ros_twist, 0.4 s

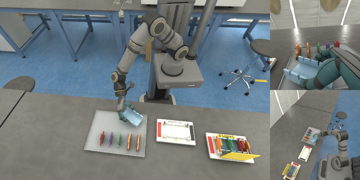R 397 -283 901, 42 60 -68, 82 -58 0, 53, tips 16 3 104, 18 69 105, 4 68 105. Camera 723 -250 1576, -59 -1 -81, 2 100 -2

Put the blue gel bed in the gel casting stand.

twist: {linear: {x: 0.054, y: 0.149, z: 0.084}, angular: {x: -0.02, y: -0.04, z: 0.31}}
gripper: {position: 0.038}
thumb: {thumb_x: 0.000, thumb_y: 0.000, thumb_z: 0.000}
index: {index_x: 0.000, index_y: 0.000, index_z: 0.000}
middle: {middle_x: 0.000, middle_y: 0.000, middle_z: 0.000}
